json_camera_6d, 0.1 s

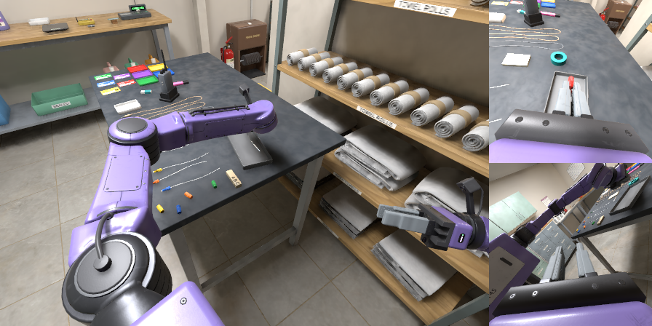R 297 108 493, -96 -16 21, 24 -19 95, 25. L -13 -164 860, -30 -17 94, 94 -20 26, 8. Camera 553, 0 -74 -68
{"right": {"position": [0.297, 0.108, 0.493], "rotation": [0.117, -0.969, -0.219, 0.239, -0.187, 0.953], "gripper": 0.025}, "left": {"position": [-0.013, -0.164, 0.860], "rotation": [-0.143, -0.965, -0.221, 0.943, -0.200, 0.264], "gripper": 0.008}}

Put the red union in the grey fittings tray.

{"right": {"position": [0.297, 0.108, 0.493], "rotation": [0.117, -0.969, -0.220, 0.238, -0.187, 0.953], "gripper": 0.025}, "left": {"position": [-0.018, -0.157, 0.885], "rotation": [-0.170, -0.955, -0.244, 0.941, -0.230, 0.248], "gripper": 0.006}}
